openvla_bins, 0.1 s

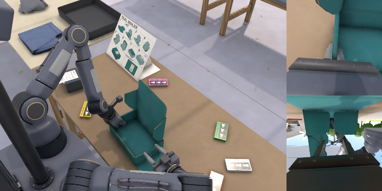R 37 243 1171, -60 -46 65, -78 50 -37, 53. L -107 135 1369, 42 39 82, 55 61 -57, 9. Base. Camera 1098, 0 -70 -71

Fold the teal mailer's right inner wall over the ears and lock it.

133 132 121 126 133 103 134 128 128 128 128 128 128 15 128 128 128
